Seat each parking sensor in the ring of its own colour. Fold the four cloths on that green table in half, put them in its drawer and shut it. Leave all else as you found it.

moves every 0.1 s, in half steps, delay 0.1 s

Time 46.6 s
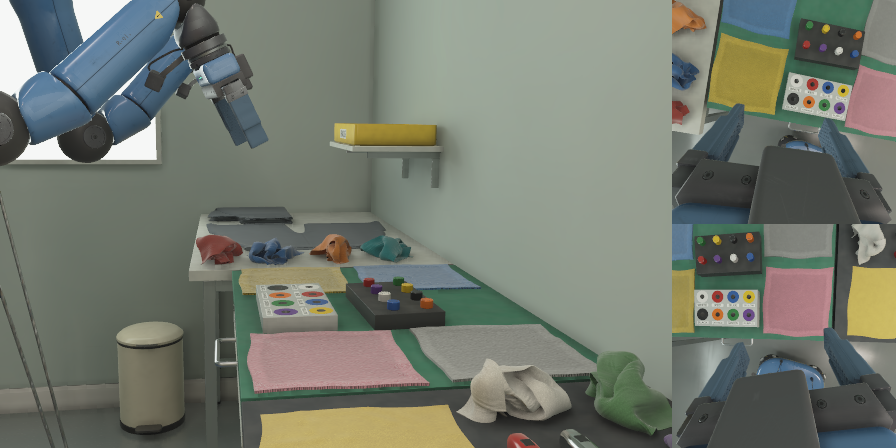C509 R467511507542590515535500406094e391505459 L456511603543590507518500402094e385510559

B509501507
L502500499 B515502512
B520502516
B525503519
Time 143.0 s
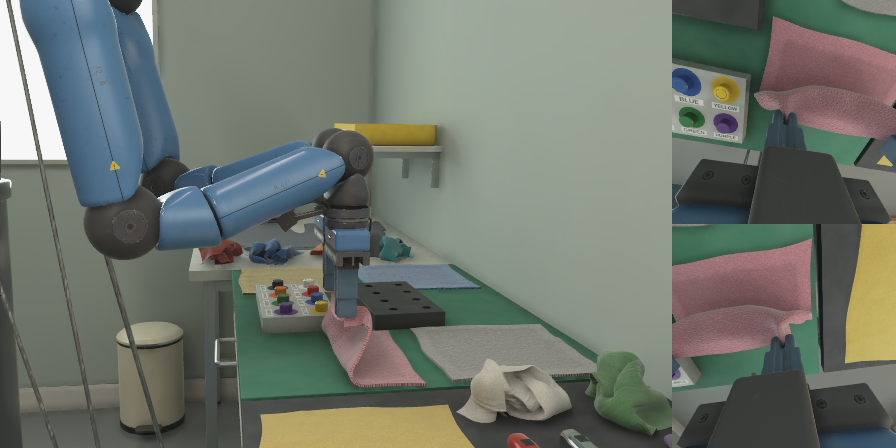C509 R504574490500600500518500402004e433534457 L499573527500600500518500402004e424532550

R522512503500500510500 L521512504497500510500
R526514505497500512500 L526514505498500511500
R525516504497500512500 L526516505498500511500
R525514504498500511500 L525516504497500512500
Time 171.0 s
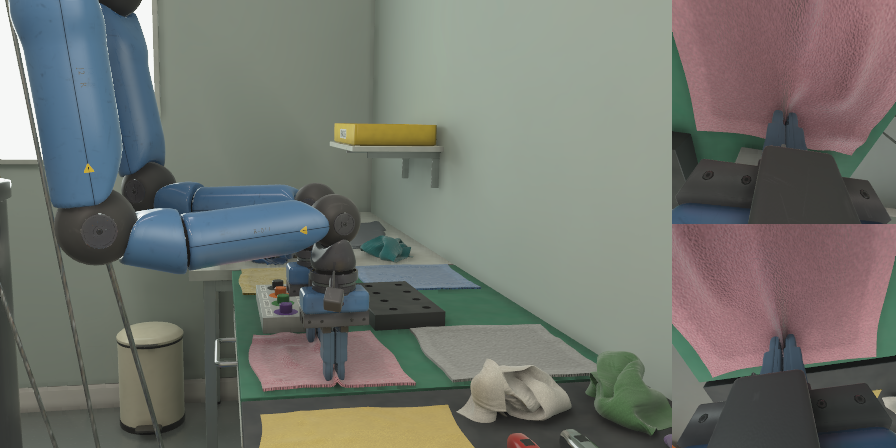C509 R500596485501600500598499518006e426535454 L491596528500600500402500482005e416534552

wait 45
R499492498 L500490500
R499478498 L501476502
R500470500501500502490 L501468502
R498466501 L500466500
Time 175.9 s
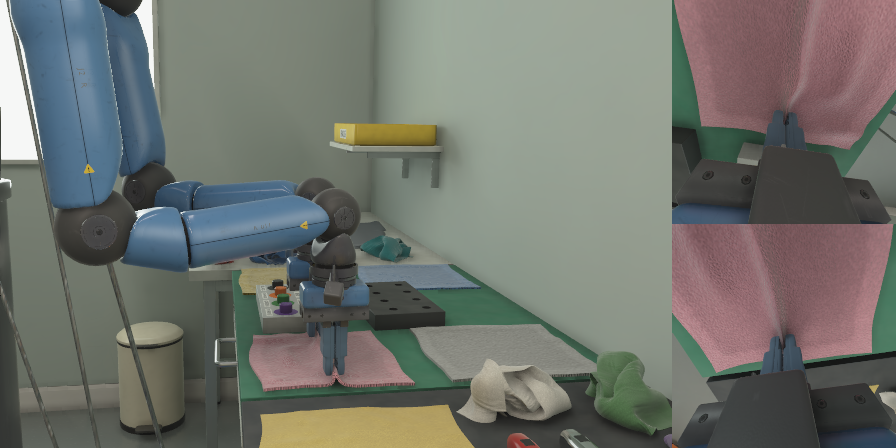C509 R500593485500600500598499518006e426535453 L492593528500600500402500482005e415534552

R500466500 L502466499
R500466500 L503466500
R503466500 L504466502500500500500
R506466501 L506466501
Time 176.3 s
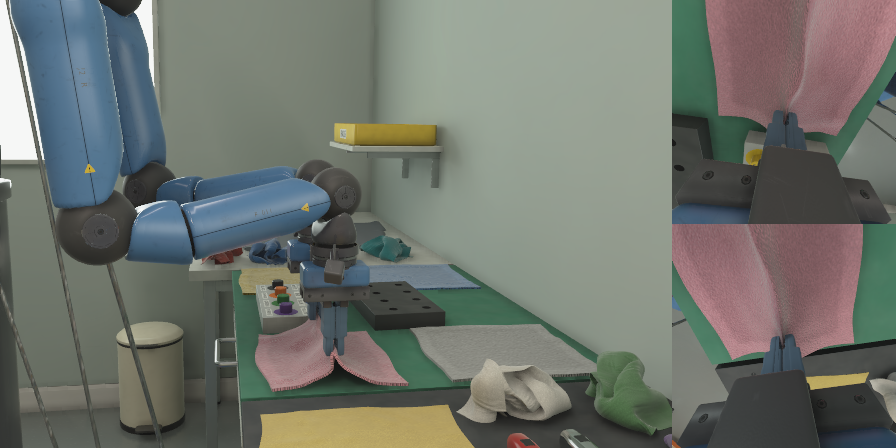C509 R499586485500600501598500518005e426535454 L492585528500600500402500482005e416534552

R510466503499500498500 L508466501500500497500
R514466502499500496500 L512466503
R515466504 L515468504502500496500
R517466502502500496500 L517468502502500496500
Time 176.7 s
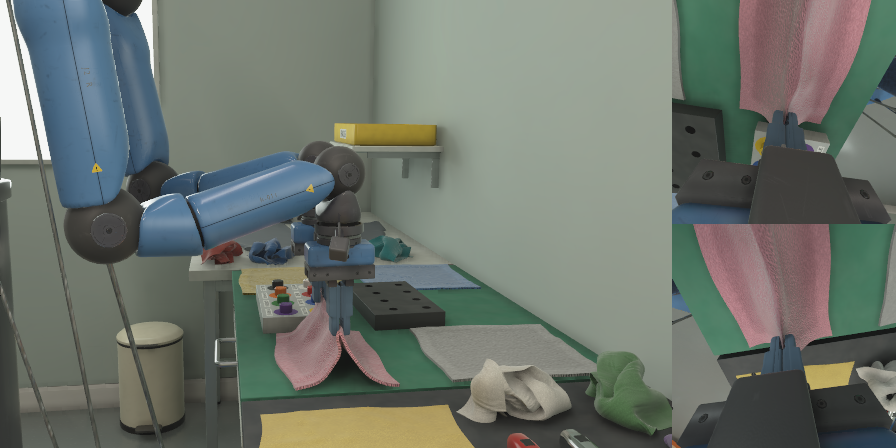C509 R502578485502600501598498518005e428535454 L494578528502600500402502482005e418533551

R517466502501500494500 L517466502501500494500
R517468502501500494500 L518466504
R524472505501500494500 L524472505501500494500
R529478506501500494500 L531478504502500493500
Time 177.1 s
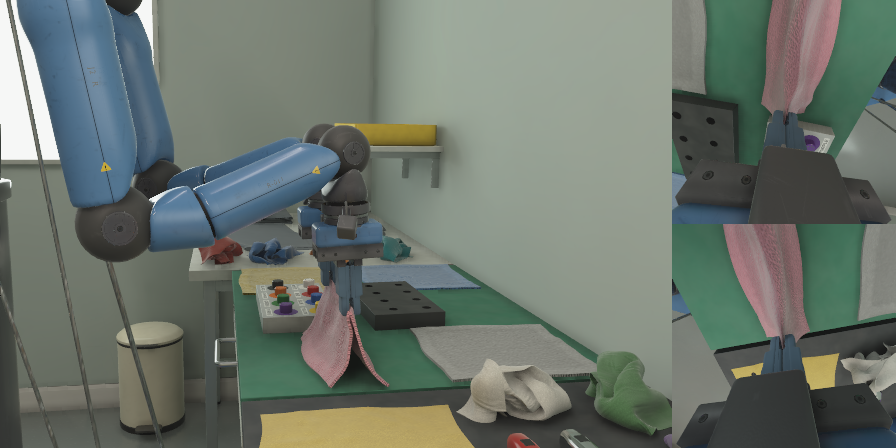C509 R506571486506600501598494518005e431534456 L498571529505600501402505482005e421533551

R534480505501500494500 L534480505502500493500
R531482504500500493500 L531482504500500493500
R520490503501500494500 L520488503
R506496501 L506496501500500497500
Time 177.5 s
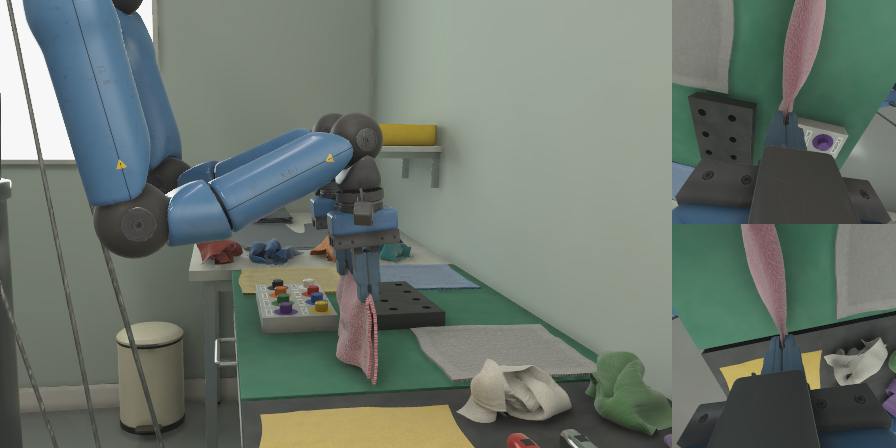C509 R513567487510599502598490518005e436533458 L505567530510599501402510482005e425531550

R500498500 L498500501
hold
hold
hold
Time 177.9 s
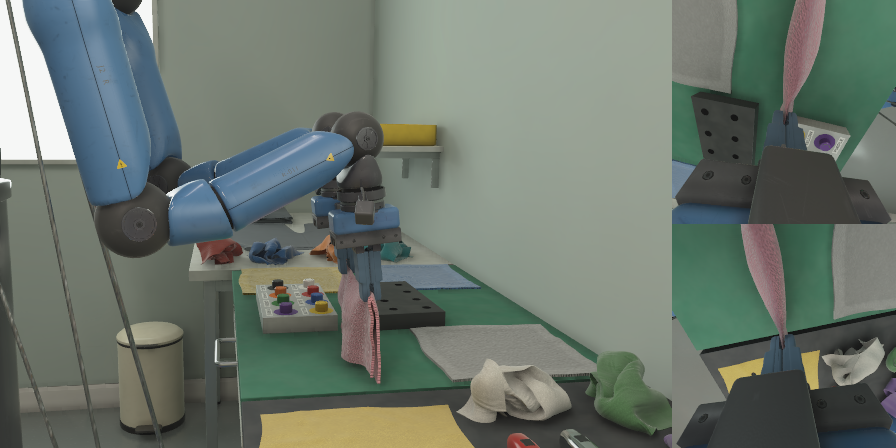C509 R513567487510599502598489518005e436533458 L505566530511599502402511482005e425531550

hold
hold
hold
hold
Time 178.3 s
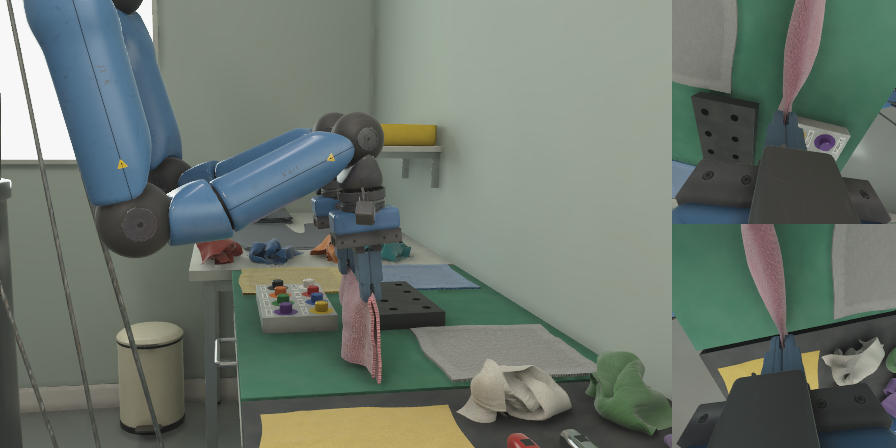C509 R513567487510599502598490518005e436533458 L505567530510599502402511482005e425531550

hold
hold
hold
hold
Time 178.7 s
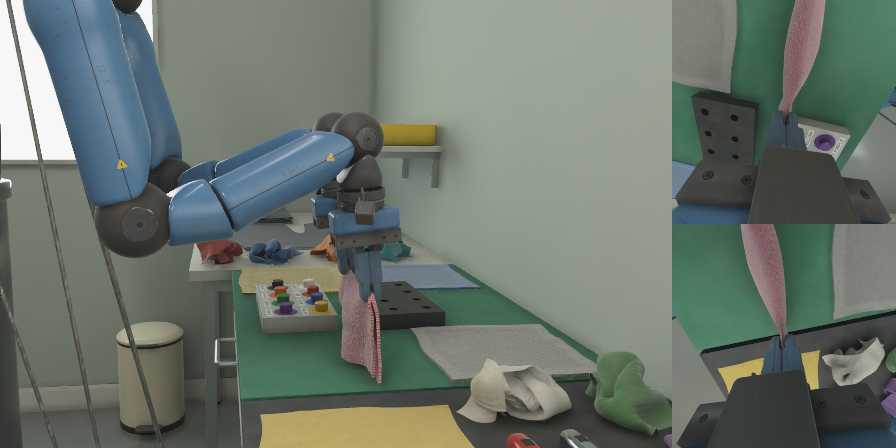C509 R513567487510599502598490518005e436533458 L505567530511599502402511482005e425531550

hold
hold
hold
R500492500501500492500 L500490500501500492500
R497486500504500485500 L497484500504500485500
